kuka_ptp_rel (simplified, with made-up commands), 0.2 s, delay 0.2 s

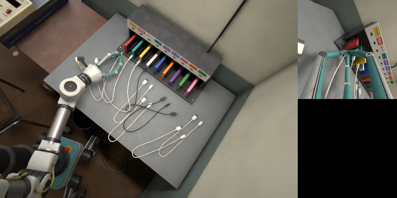R joints -10 -2 -10 91 -77 -31 138, 601 -229 48, 90 -33 -27, -15 -85 51, 2, tips 0 -8 199, 5 2 198, -8 5 200. Torso joints 464. Base. Camera 180 -464 841, 32 3 -95, 33 -94 8

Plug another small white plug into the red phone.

PTP_REL {A1 0.05, A2 -0.07, A3 0.05, A4 -0.06, A5 -0.06, A6 0.05, A7 0.00}
GRIP(0.0)
